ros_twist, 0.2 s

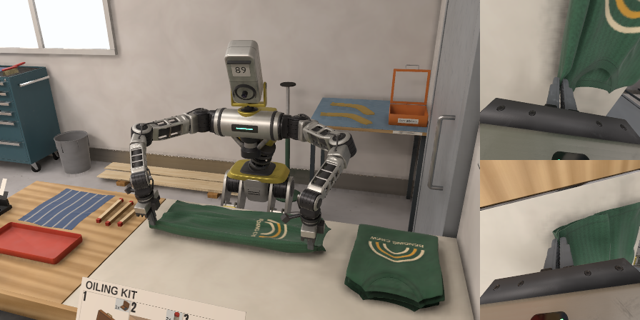R 496 -261 852, -23 0 -97, -97 -1 23, 4. L 489 358 853, -22 0 -97, -97 -1 22, 5. Base. Camera 1726 554 1729, -86 -31 -40, -32 95 -4

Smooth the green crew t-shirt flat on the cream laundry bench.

right_twist: {linear: {x: 0.055, y: -0.003, z: -0.041}, angular: {x: 0.00, y: 0.02, z: 0.00}}
right_gripper: {position: 0.001}
left_twist: {linear: {x: 0.058, y: -0.001, z: -0.040}, angular: {x: 0.00, y: 0.00, z: 0.00}}
left_gripper: {position: 0.006}
cmd_vel: {linear: {x: 0.000, y: 0.000}, angular: {z: 0.00}}
